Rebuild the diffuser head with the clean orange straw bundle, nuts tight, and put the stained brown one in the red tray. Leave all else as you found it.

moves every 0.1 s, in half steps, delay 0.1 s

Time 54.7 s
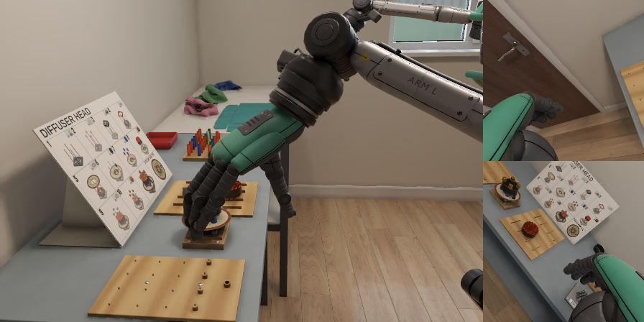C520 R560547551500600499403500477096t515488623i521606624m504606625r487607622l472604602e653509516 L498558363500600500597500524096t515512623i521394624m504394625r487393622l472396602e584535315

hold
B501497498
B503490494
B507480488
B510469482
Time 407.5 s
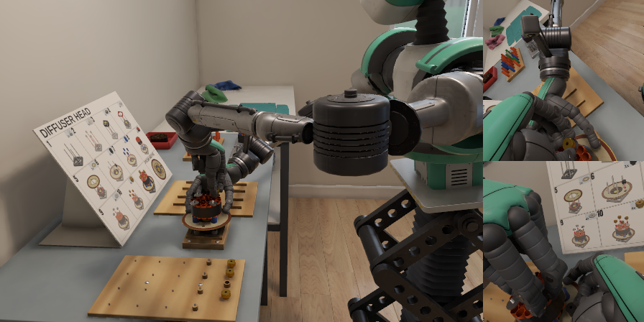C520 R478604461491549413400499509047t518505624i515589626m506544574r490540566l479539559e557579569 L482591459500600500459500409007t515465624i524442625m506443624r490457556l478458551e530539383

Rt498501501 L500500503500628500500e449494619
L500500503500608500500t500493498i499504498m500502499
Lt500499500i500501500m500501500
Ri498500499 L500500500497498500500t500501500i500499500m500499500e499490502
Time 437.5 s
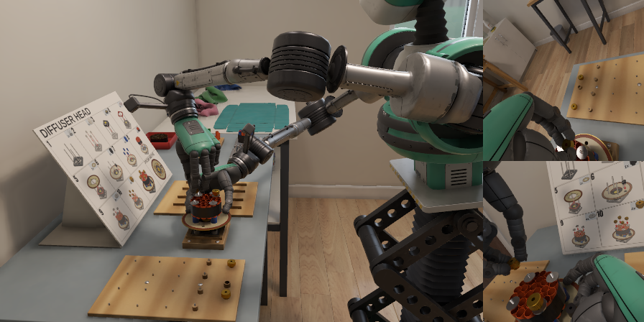C520 R478604461491549413400499509046t518505624i515589626m506544574r490540566l479539559e557580568 L473586451501600499443501582007t515464624i524443625m505441625r490457556l478458551e521524422

hold
Ri498500499
hold
hold
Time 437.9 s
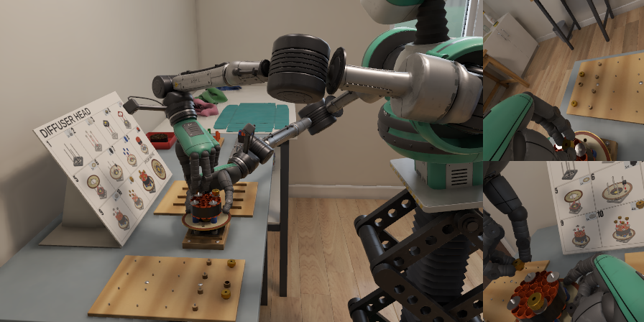C520 R478604461491549413400499509047t517505624i515589625m506544574r490540566l479539559e557579568 L472586451500600500442500581007t515464624i524443625m505441625r490457556l478458551e522523422

L498504499
Rt499500501 L497512500
L497518500
L497518500
L498514499
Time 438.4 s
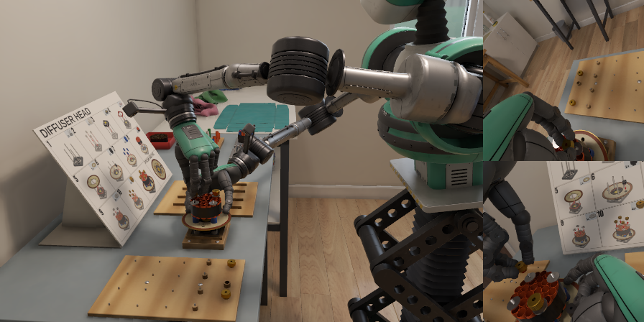C520 R478604461491549413400499509047t517505625i515589625m506544574r490540566l479539559e557579568 L472588451500600500442500581007t515464624i524443625m505441625r490457556l478458551e521525422

L500510500
Rt500500499 L500508500
L500508500
hold
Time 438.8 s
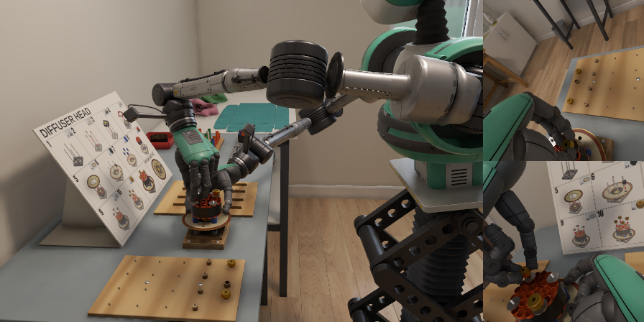C520 R478604461491549413400499509047t517505624i515589625m506544574r490540566l479539559e557579568 L472590451500600500442500581006t515464624i523444624m505442625r490457556l478458551e521526422

Rt498500500i498500500 L500504500t499489497i499505499m500506498
hold
hold
Lt499491497i499504499m501504499
Rt498499500i499500500 L500502500500504500500t499493497i499503499m501503499
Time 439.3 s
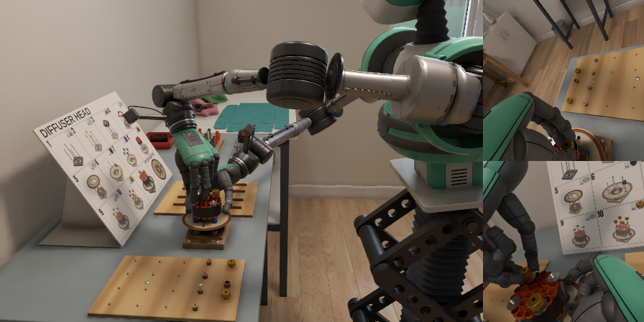C520 R478604461491549413400499509046t517505624i515589625m506544574r490540566l479539559e557579568 L472591451500600500442500581007t515465625i524444625m505443625r489457556l478458551e521526422

L500502500500540500500t499495498i500502499m500502499
Rt497499500 L500500500501588498500t499496499i500501500m500502499r500501501e506460465
L500498497501618498500r500501503l501501502
L500498497500624500500t500493498i499502499m500504498e516444432
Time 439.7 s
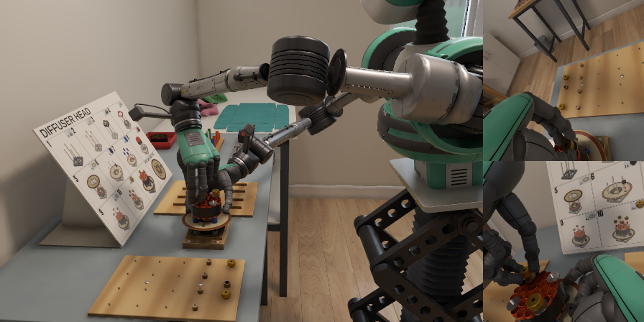C520 R478604461491549413400499509046t517505624i515589625m506544574r490540566l479539559e557580568 L472591451500600500479500598008t515466624i524443625m506442625r489457556l478458551e522520415

Rt496499500 L500500497500624500500t500493498m500503499r500500501l500500501
L500500497500624500500t500495498i499501499m500502499e528462414
L500498497500624500500t499494498r500500501
Rt495499500 L498498496500624500500t499491497i500503499m500503499r500500501e540482400
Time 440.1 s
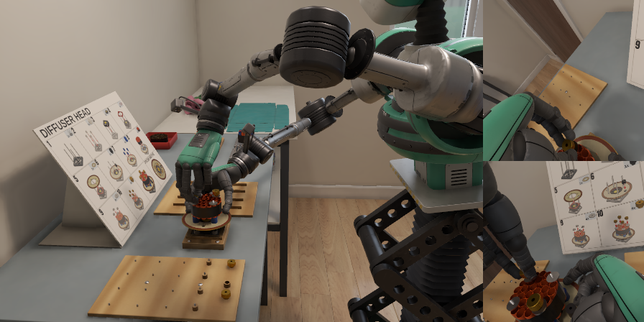C520 R478604461492549413400499509046t517505625i515589625m506544574r490540566l479539559e557580569 L472591451500600500563500578009t515467624i523443625m506443625r490458558l478459553e528512399

Ri498501501 L498498496500624500500t499487496i499505498m500504498r500500499
L498498496503624500500t499485495i499506498l501500499e548528391
Rt495499499i498501500 L498500496503614500500m500505498r500499498
Rt494499499 L497500495502604501500l500500499
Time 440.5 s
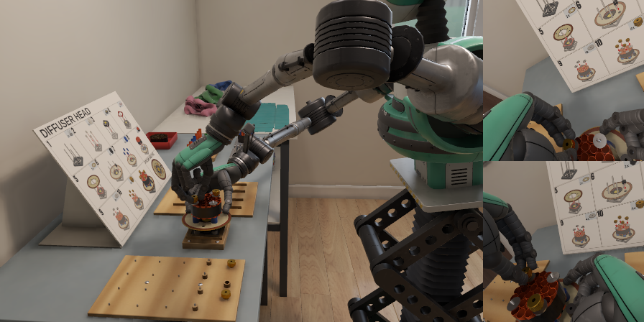C520 R478604461492549413400499509046t516505625i515589626m506544574r490540566l479539559e557580569 L472590451501600500600499501007t515465624i524442625m506442625r490458557l478459552e537515378

L495498496502596501500t499488496i498507498r500499499
L494498498503586500500m499506497
L494498498503578500500r500500499
L494500498503576500500e499554486
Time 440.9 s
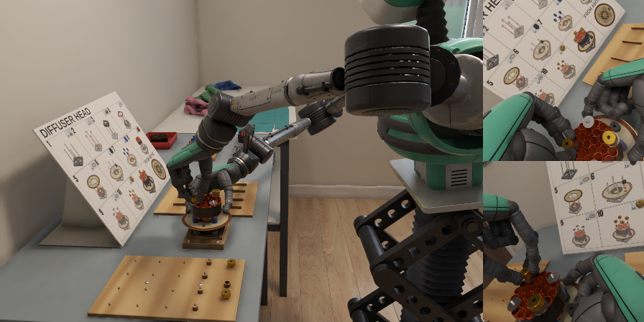C520 R478604461492549413400500509046t516505624i515589626m506544574r490540566l479539559e557580569 L472590451500600499579499439007t515465624i524442625m506442625r490457556l478459551e541520371

Rt494499499 L494500498503580500500
Ri499501499 L494500498501584498500
Rt494499500 L494500500501588498500
Ri499500499 L494500500501602498500
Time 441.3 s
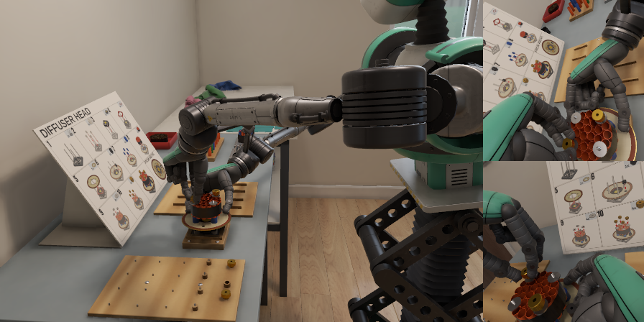C520 R478604461492549413400500509047t516505624i514589626m506544574r490540566l479539559e557579568 L472590450500600499539499408007t515465624i523442626m505443625r490457556l478459551e539529371

L494500500501616498500e443530580
L496502502500624497500
Rt494498499 L497500503500626497500
L497500503500626497500e449508641
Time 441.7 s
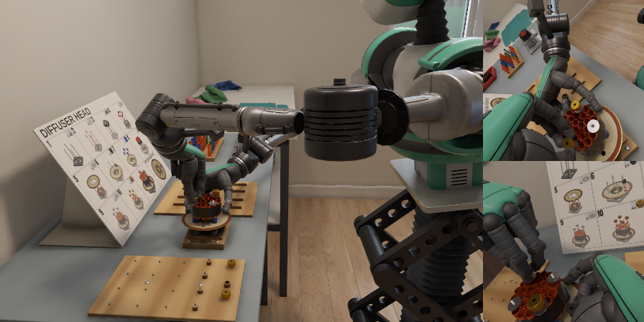C520 R478604461492549413400500509047t516505625i515589625m506544574r490540566l479539559e557579569 L472591450499600499462499407007t515464624i524441626m505444624r490457556l478459551e529535386

Rt495498499 L500500503500612497500t500492498i499506498m500503499
L500500503500566497500t500498500i500502500m500501500
Rt496498500 L500500500498510496500t500501500i500499500m500499500
Ri499500501 L500500497498448499500t500501500i500498500m500498500
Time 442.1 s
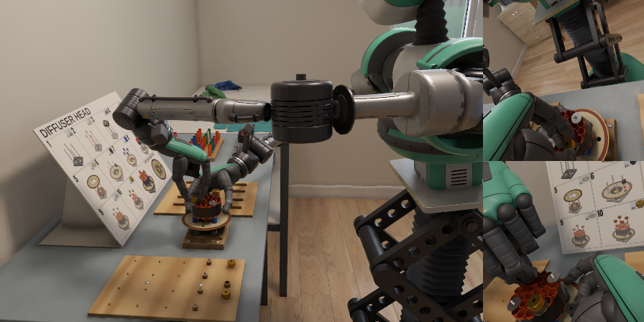C520 R478604461492549413400500509047t516504624i515589625m506544574r490540566l479539559e557579568 L472591451500600501410500457008t515466624i524441626m505444625r490457556l478459551e521537408

L500502497500406500500t500501500i500498500m500497500e522494396
Rt497498500 L500500497500384500500t500502500i500497500m500497500
L500498497501376498500t500505500i499494500m500495500r500501502l500500501
Ri499500500 L500498497503372500500t500504500i500496500r500503503e564478384
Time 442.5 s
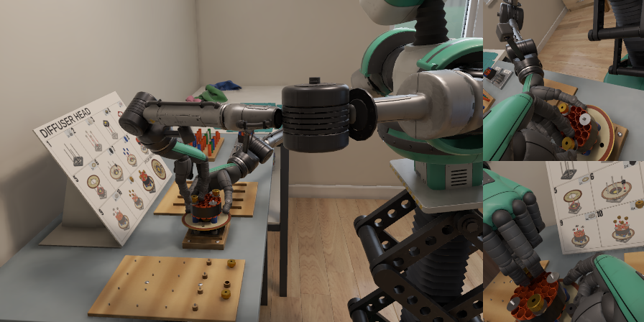C520 R478604461492549413400500510047t516504624i515589626m506544574r490540566l479539559e557580569 L471591451500600499455498411013t514467624i524438626m505440625r490457556l478459551e529536386

L500498500503376500500m501496501r500502506l501502505
Rt497499500 L500496500503392500500t501501500r500500504l501501503e551454436
Ri499500499 L500498500503406500500i500500499r500500503l501503504
L500498500502414501500r500500502l501501503
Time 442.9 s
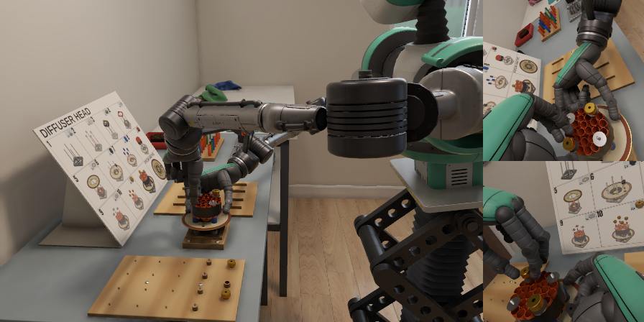C520 R478604461491549413400499510047t516504624i515589626m506544574r490540566l479539559e557579569 L472591450500600499526499404020t514471624i524435626m506436625r490459561l478460555e537530373

Ri499500499 L500500500502420501500r500500502l501501503
Rt498499500 L500498500500422500500r500500502e507470498
Re501504498 L500500500500420500500r500500502e497500503
L500500500500412500500r500500502l500500501
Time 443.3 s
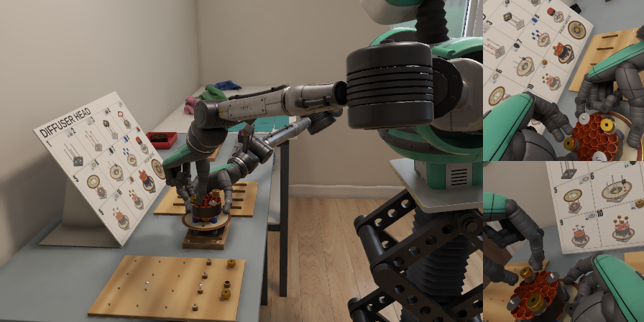C520 R478604461492549413400500509048t517504625i515589625m506544574r490540566l479539559e557580569 L472590450500600500580499440021t515471624i524435625m506436625r490459564l479461558e541523371

L498500499500404500500
L497500500500396500500r500501501
Rt498500499 L497500500498386499500e452484572
L497500500497378500500
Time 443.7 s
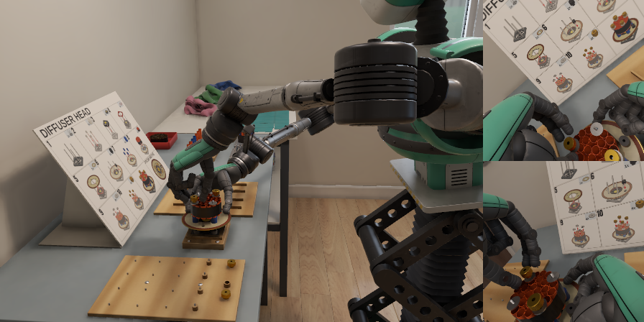C520 R478604461492549413400500509048t517504625i515589625m506544574r490540566l479539559e557580568 L472591450500600501600499505021t515471624i524435625m506436625r490460566l479461559e534521379

L499500502497374500500
Ri498499501 L500502503497374500500e452510606
Rt498501500 L500502500498374499500
L502502501497374497500e472512602
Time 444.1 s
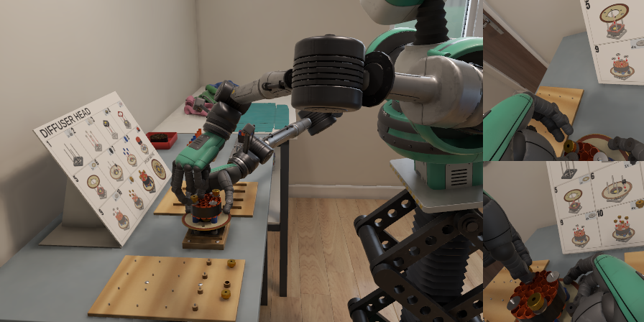C520 R478604461492549413400499509048t517504624i515589625m506544574r490540566l479539559e557580568 L471591450499600501560500580021t515471624i524435625m506436625r490460566l479461559e525523399

Ri498499500 L504504501498372496500e482496605
L502500501498374499500t500495500i500504500m500505500e490496596
Rt498502501 L499496502499374502500
L502500501500398500500i500504500m500506500
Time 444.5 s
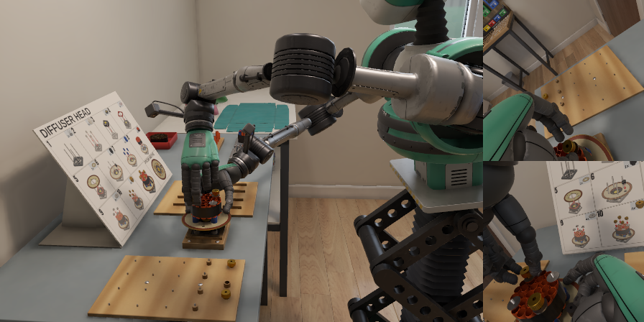C520 R478604461491549413400499509048t517504624i515589626m506544574r490540566l479539559e557580568 L472591450500600500485500599020t515470624i524435625m506436626r490460566l479461559e522523415

L500502500501444498500t500501500i500504500
Lt500498499i500499500m500501499
Lt501493498i499501499m500502498r500500499l500499499
Lt501491498i499501499m500502498r500500497l501500497
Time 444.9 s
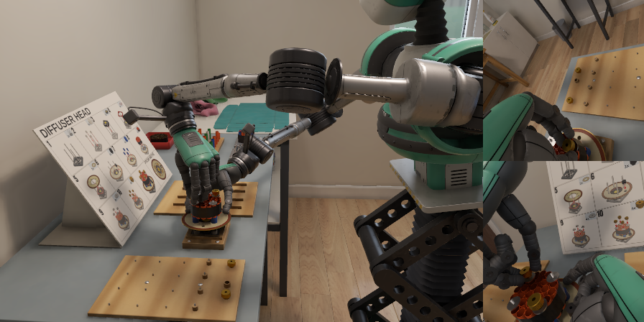C520 R478604461492549413400499509047t517504625i515589626m506544574r490540566l479539559e557580569 L472591451500600500442500581013t515469624i524440625m506442625r490460566l479461559e521528421

Rt498501499 Lt501493499
Ri497498499 Li500501500m500501500r500500497l501499497
L500498497500528500500t501493498i500501500m500502500r500500497l501500497
L500498497500574500500t501491497i500502499m500503499e506464468
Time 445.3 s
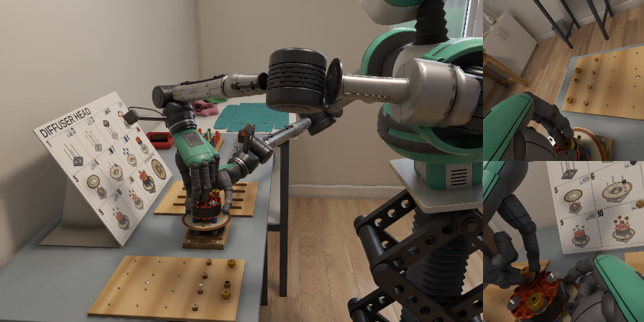C520 R478604461492549413400499509046t517505624i515589625m506544574r490540566l479539559e557580568 L472591451500600500443500582010t515466624i523440624m506442624r490460562l479461556e521527420

L498498496500610500500t501490496i500503499m500504498r500500497l500500498
L498498496500622500500t500489496r500499497l500499498
L498498496500626500500t500487496i500503499m500504498e519454425
Ri498498500 L498498496500626500500r500499498
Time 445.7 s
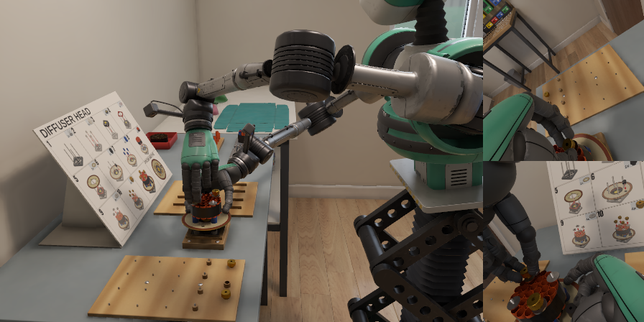C520 R478604461492549413400499509046t517505624i515589625m506544574r490540566l479539559e557580568 L472591451500600500504500600009t516466624i523441624m506443624r490460559l479461553e522521412

L498498496500626500500r500499498l500499499e532468409
Rt499500501 L495498496500626500500
L497498497501626498500i499503499e546490395
Ri499497500 L497498497503626500500r499499499l500499499
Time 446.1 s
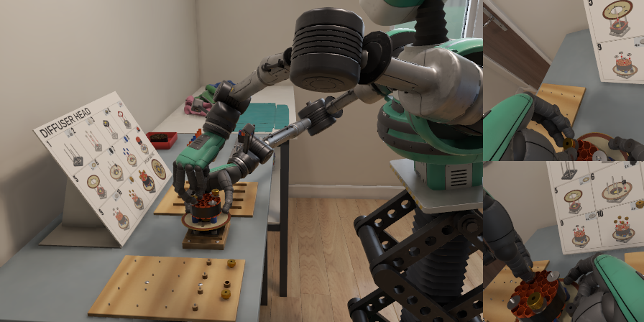C520 R478604461492549413400499509046t518506624i515589625m506544574r490540566l479539559e557580569 L472591451501600499587500550008t516465624i524441624m506444624r490459557l479459552e531514389

Rt499500500 L497498497502620501500e549512411
L497498497502608501500
L497498500502598501500
Rt499499499 L497498500504590501500t499489496i499506498m499505498r500499499
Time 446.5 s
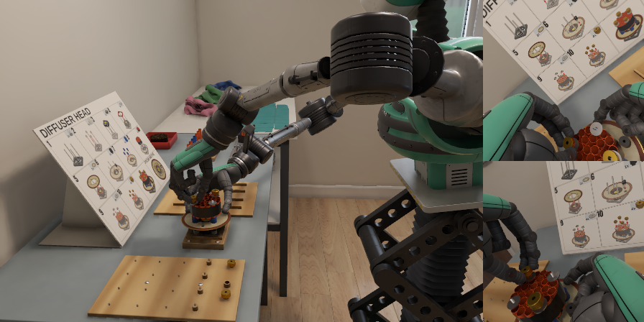C520 R478604461491549413400499509046t518506625i515589625m506544574r490540566l479539559e557580568 L472591450501600499598499479008t516464624i524440624m506443624r490458556l478458551e538516376

L497498500504582501500
Rt499499500 L496498502503576500500e503542484
L496498502502578501500
L497500500502580501500
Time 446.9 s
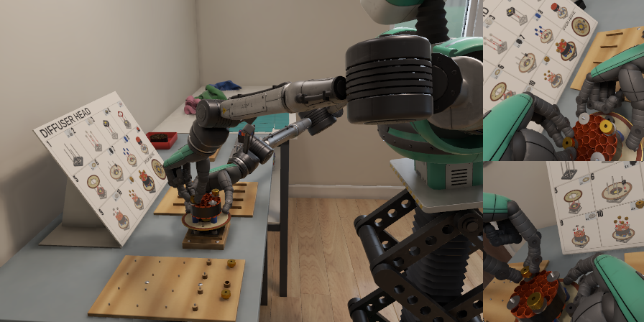C520 R478604461491549414400499510046t518505624i515589625m506544574r490540566l479539559e557579568 L472591450501600499564499423007t516464624i523440624m506444624r490457556l478458551e540525371

Ri499498501 L498500499502582501500
L499500502500594500500
L499500502500612500500
L500500503500622500500
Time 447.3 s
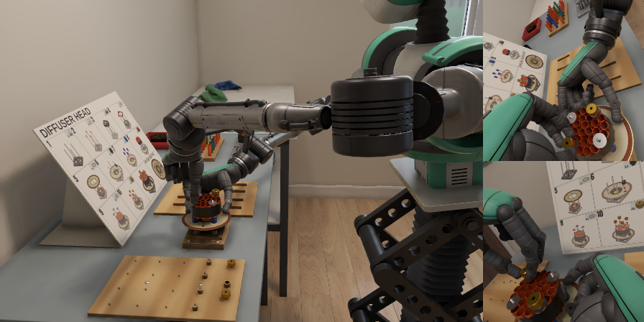C520 R478604461491549414400499510046t518505625i515589626m506544574r490540566l479539559e557579568 L471591450500600499516499401007t516464624i524440624m506444624r490457556l478458551e536532375

L500500503500626500500e439516613
L500500503498626499500
Ri498499499 L500500503497626500500t499490497i499505499
L500498503498594499500t499495498i500502499m500502499
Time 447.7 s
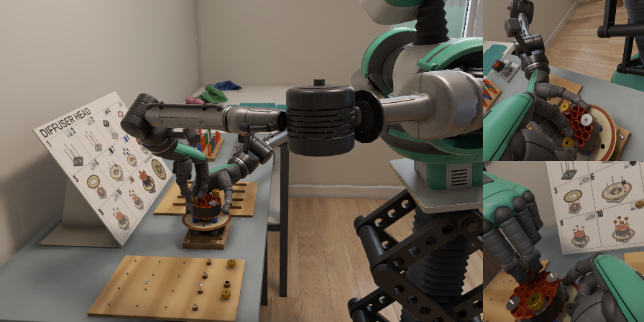C520 R478604461491549413400499510046t518504625i516588626m506544574r490540566l479539559e557580569 L471591451500600501427501432007t516464624i524440624m506444624r490457556l478458551e522537403

Ri497500499 L502498501497542500500t500501500i500500499m500499500
Rt498500500 L500500497497478500500i500499500e504490480
L498502496497424500500t500501500i500498500m500498500
L498500496497392500500t500501500i500497501m500497500
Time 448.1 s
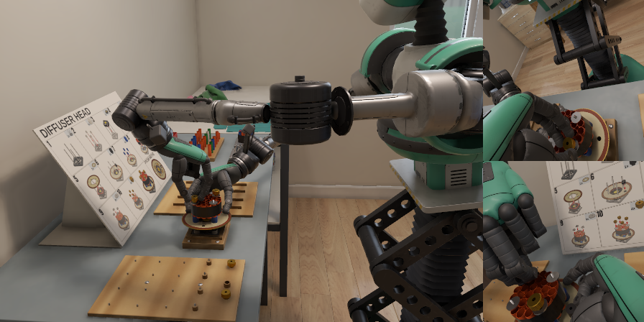C520 R478604461491549413400499509047t518504625i515588625m506544574r490540566l479539559e557580568 L471591451500600501417501444010t516466624i524439624m506443624r490457556l478458551e523537402

L500500497497380500500t500502500i500497500m500497500e550490369
Rt499500499i498500500 L500498497500376500500i500498500
L500498497502374501500t500503500m500497500r500501502l500501502e565470392
L501498498502384501500i500500501m500496501r500501503l500501503
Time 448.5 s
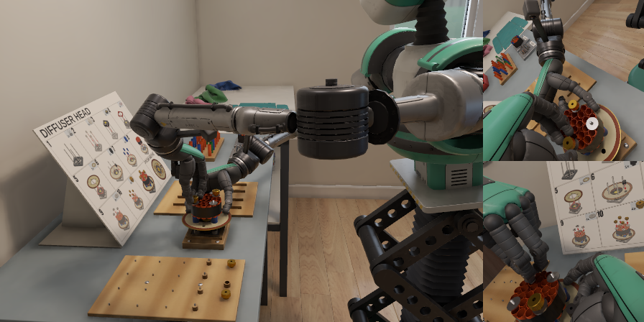C520 R478604461491549413400499509047t518505624i515589625m506544574r490540566l479539559e557580568 L471591450501600499487499401015t515468624i524436624m506440624r490457556l478458551e533534378

L502498501502400501500t500502500i500500501r500502507l501503504e543456450
L500500500502412501500t500502501m501498501r500500505l501502505
Rt499500500 L498498499500418503500i500499500m501499500r500501503l500500504e523448485
L500498500502422501500r500500502l500500503
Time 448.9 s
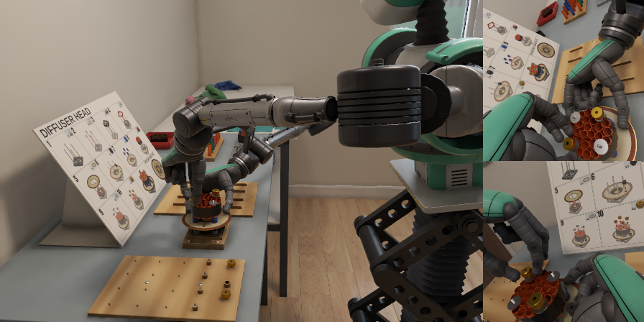C520 R478604461491549413400499509047t517505624i515589625m506544574r490540566l479539559e557580568 L471591450501600499554499416020t515471624i524436625m506436625r490459562l479461556e540524371

Rt500501501e500494500 L502498501500424500500m500499500r500500502e504482501
Rt499501501i498500500 L502504501498420499500r500500502l500500502e493512505
Rt499500501 L497500500500412500500r500500502l501500502
L497498500500404500500r500500502
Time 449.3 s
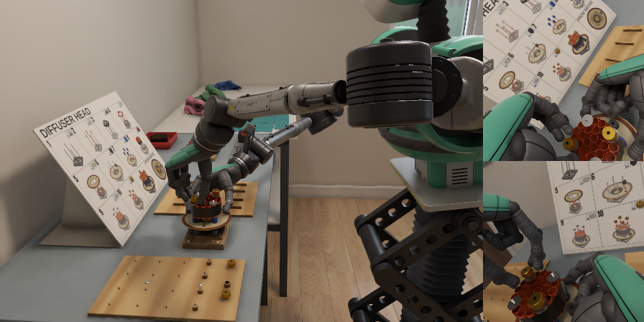C520 R478604461491549413400499509046t517505624i515589625m506544574r490540566l479539559e557580569 L472591450501600500591499458021t515471625i524435625m506435625r490459564l478461559e540523372

Rt498500500 L497496500499392502500e458480562
L499500502497380500500
Rt497500500 L497500500497374500500e446488598
L499502502497374500500
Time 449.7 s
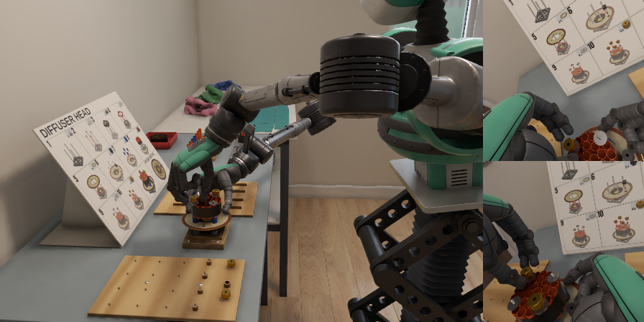C520 R478604461491549413400499509046t517505625i515589626m506544574r490540566l479539559e557580569 L472591450500600501594500534021t515471625i524435625m506435625r490459566l479461560e530520387

Rt496500500i498500500 L500500500497374500500
L502502501498374499500e463524602
Rt496500499 L503502503500374497500e475510602
L503502503500374497500t500497499i500501500m500501500e485496602
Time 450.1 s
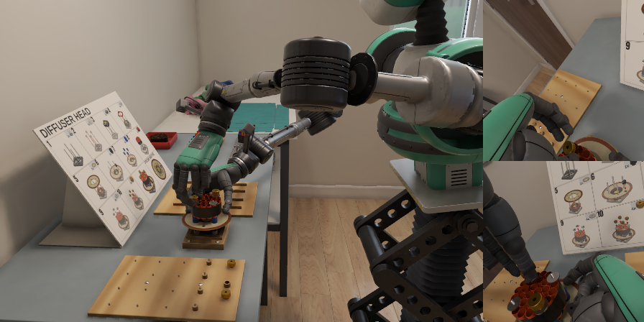C520 R478604461491549413400499509046t517505625i515589626m506544574r490540566l479539559e557580569 L472591450499600500532500595021t515471625i524435625m506435625r490459566l479461560e523523407

L502498501498374499500t500493499i500504500m500504500e491508589
L499498502500378500500
Rt497499500 L500502500500416500500t500496500i500505500m500505500
L500502497498464499500t500501500i500501500m500499500
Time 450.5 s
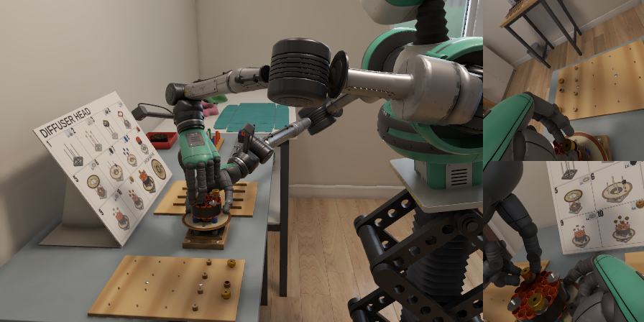C520 R478604461492549413400499509046t516505624i515589626m506544574r490540566l479539559e557579568 L472591451500600500448500586014t515467624i524438625m506439625r490459566l479461560e521528421

Lt501496498i499501499m500501499l500500499
Ri499500499 L501500498500500500500t501491497i499503499m500503499r500500497l500500497
Rt498499500 L500500500t502486496i499505499m500506498
Li500504499r500500497l501500497
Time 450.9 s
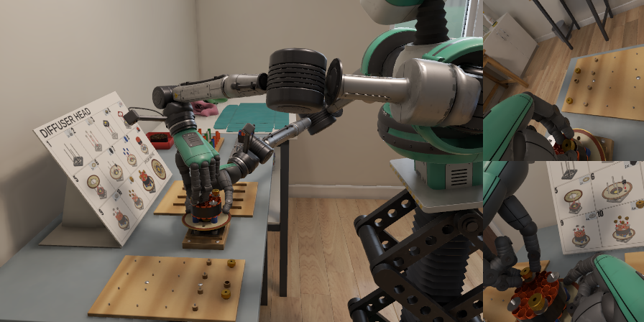C520 R478604461492549413400499509047t517505624i515589625m506544574r490540566l479539559e557579568 L472591451500600500442500582011t515467624i523441625m506441624r490459564l479461558e521528421

Lt502487496i499504498r500500497l501499497
L500500497500506500500i499505498m500504498
Rt498499500i498500500 L500498497500544500500r500500497l500500498e504474483
L498498496500592500500r500500497l500500498
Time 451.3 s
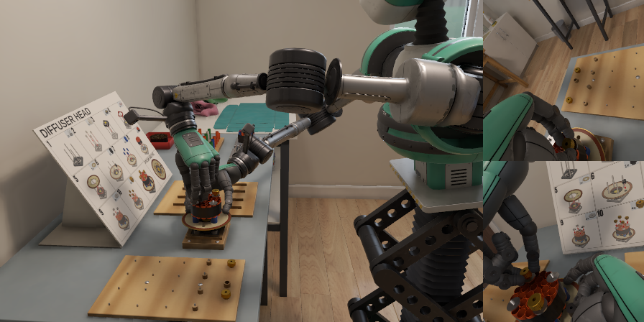C520 R478604461492549413400500509047t517505624i515589625m506544574r490540566l479539559e557579569 L472591451500600500443500582008t515465624i523442624m506442624r490459561l479460555e521528421

Rt498500500 L498498496500620500500t501487496l500500498
Rt498500500 L498498496500624500500r500499497l500499498e517450430
L498498496501624498500
Rt499500500 L498498496501626498500e528462414
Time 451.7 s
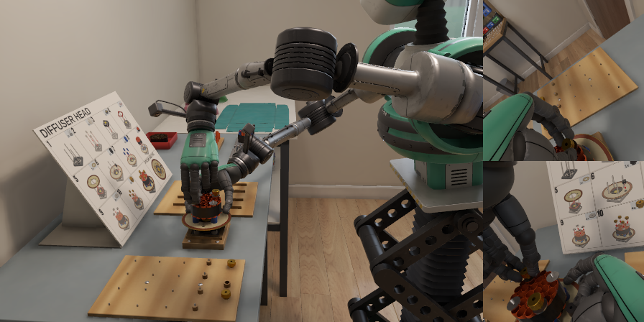C520 R478604461492549413400499509047t517505624i515589625m506544574r490540566l479539559e557579568 L472591451500600500514500599008t516465624i523442624m507442624r490459558l479460553e523519411

L497498497500626500500m499503499r499499499l500499499
L497498497500626500500e541486399
L497496495500626500500
L498496496503624500500e551510399
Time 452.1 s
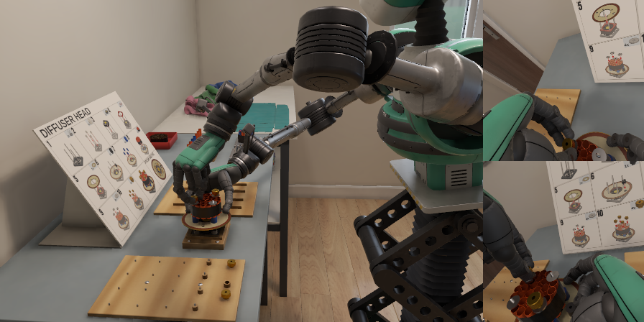C520 R478604461492549413400499509047t518505624i515589625m506544574r490540566l479539559e557580569 L472591451501600499591499542008t516465624i523441625m506443624r490458556l478458551e532514387

Ri498500500 L498498496503614500500
L497498497503602503500t499488496i499507498r500499499e540514437
L496498499503592503500
Rt498500500 L496498499502584501500
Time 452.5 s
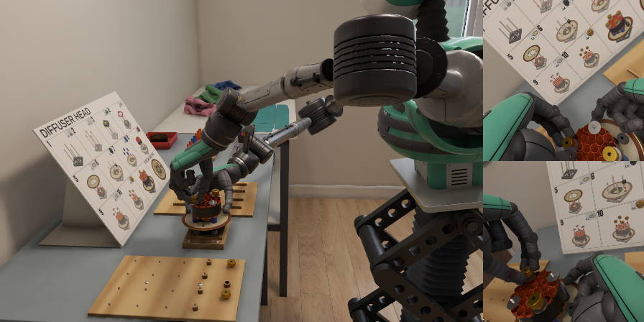C520 R478604461492549413400499509047t518505624i515589625m506544574r490540566l479539559e557579569 L472591450501600499594499465007t516464624i524440625m506443624r490458556l478458551e540517374

L494498500503578500500
L494498500503576500500e499560483
L494498500503578500500
L497500500503582500500
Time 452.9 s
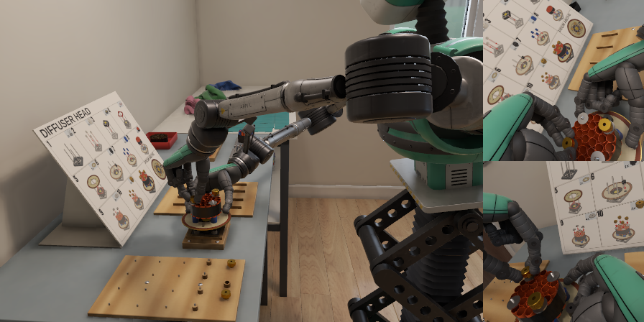C520 R478604461491549413400499509047t518505624i515589625m506544574r490540566l479539559e557580569 L472591450501600499561499421007t515464624i524441625m506442624r490457556l478458551e540527371

L496498502503584500500
L497500500500598500500e459534549
L499500502500614500500
Rt498500500 L497500503501624498500
